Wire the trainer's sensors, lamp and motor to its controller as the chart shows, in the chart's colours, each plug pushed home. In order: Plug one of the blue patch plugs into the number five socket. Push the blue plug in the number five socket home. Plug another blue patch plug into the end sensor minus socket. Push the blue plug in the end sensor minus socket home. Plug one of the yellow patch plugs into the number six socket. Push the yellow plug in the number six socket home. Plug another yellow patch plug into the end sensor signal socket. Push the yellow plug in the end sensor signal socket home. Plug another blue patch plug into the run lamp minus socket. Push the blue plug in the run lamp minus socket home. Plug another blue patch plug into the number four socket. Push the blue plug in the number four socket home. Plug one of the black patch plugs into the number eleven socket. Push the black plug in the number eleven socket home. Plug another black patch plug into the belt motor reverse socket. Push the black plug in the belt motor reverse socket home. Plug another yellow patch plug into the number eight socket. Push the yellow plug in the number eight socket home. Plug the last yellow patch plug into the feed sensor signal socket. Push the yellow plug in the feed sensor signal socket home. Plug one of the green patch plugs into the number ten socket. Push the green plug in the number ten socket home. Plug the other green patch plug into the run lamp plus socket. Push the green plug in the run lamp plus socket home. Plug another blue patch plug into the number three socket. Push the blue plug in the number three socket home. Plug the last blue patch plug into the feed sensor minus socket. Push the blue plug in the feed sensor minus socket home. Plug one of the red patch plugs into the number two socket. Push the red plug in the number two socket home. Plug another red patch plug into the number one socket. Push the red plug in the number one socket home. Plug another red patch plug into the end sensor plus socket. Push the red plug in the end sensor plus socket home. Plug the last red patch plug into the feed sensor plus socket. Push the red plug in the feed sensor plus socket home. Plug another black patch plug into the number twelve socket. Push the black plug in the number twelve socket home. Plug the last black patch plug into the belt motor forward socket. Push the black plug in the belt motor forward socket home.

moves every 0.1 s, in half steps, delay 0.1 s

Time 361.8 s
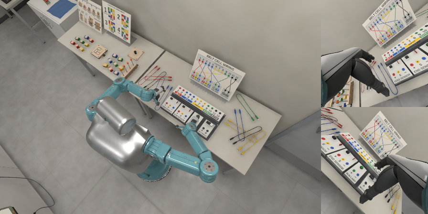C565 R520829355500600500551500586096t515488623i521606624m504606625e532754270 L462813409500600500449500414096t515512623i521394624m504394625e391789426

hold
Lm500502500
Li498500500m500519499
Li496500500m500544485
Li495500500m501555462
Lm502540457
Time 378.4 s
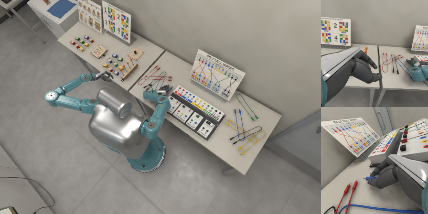C565 R470883469548538579585503447000t515535625i517556626m506544564e467832402 L352830466567571477468500405010t515471625i515436626m506456575e266782400

R527440491516534534500
R531444494518540538500
R531452494519542541500e532466500
R531458494519540541500e534452502
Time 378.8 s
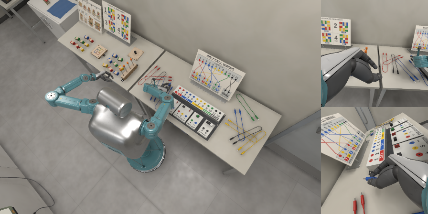C565 R476870467557544569561534428001t515535625i517556626m506545563e477825403 L352830466567571477468500405010t515471625i515436626m506456575e266782400

R533466492519540543500e538446501
R533470492519540543500e543444497
R533474490519540543500e545444491
R534476488517540542500e548450484
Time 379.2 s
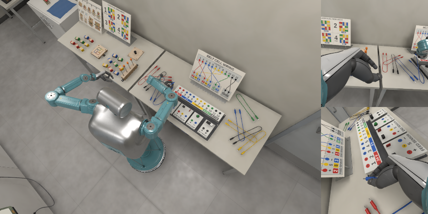C565 R483864465560552560529555422001t515535625i517556626m506545563e484816403 L352831466567571477468500405010t515471625i515436626m506456575e266781401

R534478486517538544500e549470474
R536482484517538544500e553488464
R541484481517538544500
R543486479517538542500
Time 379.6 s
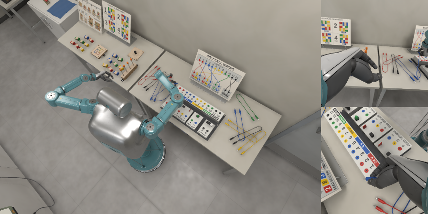C565 R491860461557566549482568429001t515535625i517556626m506545563e497809395 L352831466567571477468500405010t515471625i515436626m506456575e266782400

R545486477517538542500
R545488473517538544500
R548490471517538544500
R552492468517538544500
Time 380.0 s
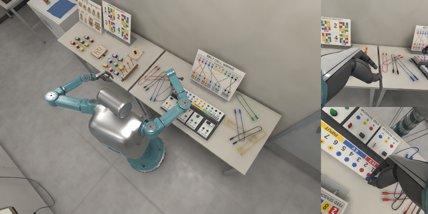C565 R500858455546577543443563448001t515535625i517556626m506545563e508810384 L352830466567571477468500405010t515471625i515436626m506456575e266782400

R554492466517538544500
R557494462515538544500
R559498461515538544500
R562502457515538544500
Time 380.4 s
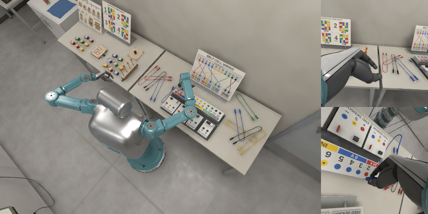C565 R510857449534585541417547471001t515535625i517556626m506545563e514813372 L352830466567571477468500405010t515471625i515436626m506456575e266782400

R562508455515538544500
R564514455515540544500
R557520458513536542500
R548526465512532536500
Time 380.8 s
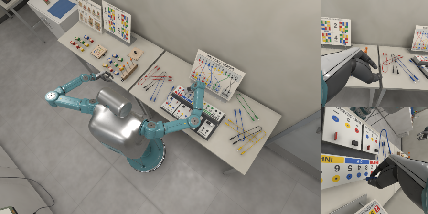C565 R523859440517589543402518502001t515535625i517556626m506545563e520816357 L352830466567571477468500405010t515471625i515436626m506456575e266782400

R533526478511526529500
R520524486508520521500
R511516493505512513500
R504508497
